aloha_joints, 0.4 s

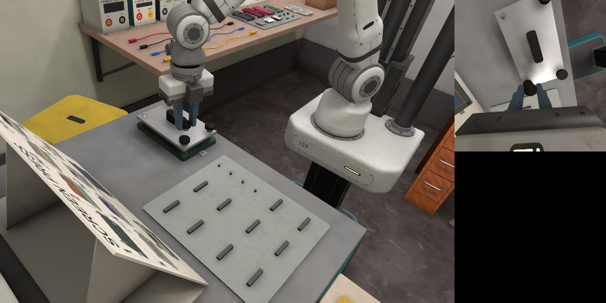R joints 28 21 110 0 50 -102, 488 -223 98, 0 1 -100, -96 27 0, 26. Torso joints 401. Camera 943 222 544, -63 -44 -63, -64 76 11
[0.484, 0.361, 1.913, 0.008, 0.873, -1.786, 0.23, 0.401]

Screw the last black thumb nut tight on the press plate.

[0.641, 0.478, 1.745, -0.004, 0.917, -2.505, 0.18, 0.401]
